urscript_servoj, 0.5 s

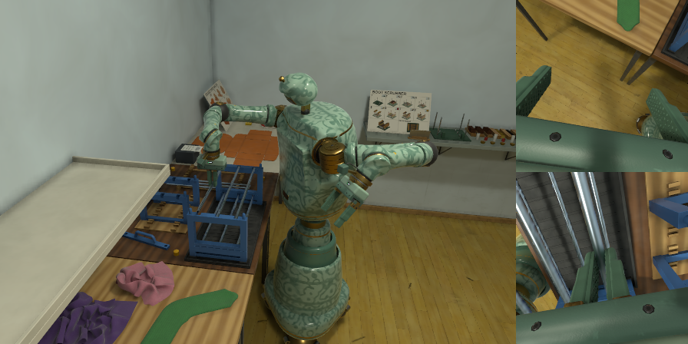R joints 108 10 -94 85 -115 108 -21, 492 4 224, 0 0 -100, 88 -48 0, 10. L joints 86 147 -63 130 140 -70 -9, 243 526 342, 63 0 -78, -18 -97 -15, 110. Torso joints 287. Base. Camera 815 1396 1004, -31 -83 -46, -94 34 2
servoj([1.8936, 0.1741, -1.6322, 1.4839, -2.0143, 1.8810, -0.3634]) # right
rq_move(232) # right
servoj([1.5090, 2.5616, -1.0989, 2.2605, 2.4438, -1.2271, -0.1610]) # left
rq_move(0) # left
set_torso([0.287])
set_base([0.000, 0.000, 0.0000])

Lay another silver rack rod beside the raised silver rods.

servoj([1.8688, 0.1738, -1.6455, 1.4841, -2.0233, 1.8638, -0.3558]) # right
rq_move(255) # right
set_base([0.000, 0.000, -0.0001])
